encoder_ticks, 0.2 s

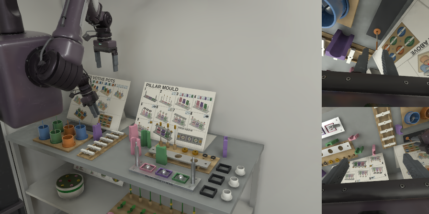R joints 148 -13 -135 84 -29 61 -161, 472 85 421, 0 0 -100, 0 100 0, 110. L joints 82 59 -107 86 -50 6 61, 531 300 109, 17 -26 -95, 84 54 0, 26. Torso joints 872. Base. Camera -325 -970 729, 69 63 -37, 67 -75 -3
3736,1899,513,3009,1716,2740,215,110,2976,2718,830,3031,1482,2114,2739,26,872,0,0,2048

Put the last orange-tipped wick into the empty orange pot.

3736,1899,513,3009,1716,2741,215,110,2973,2702,835,3018,1482,2111,2749,26,872,0,0,2048
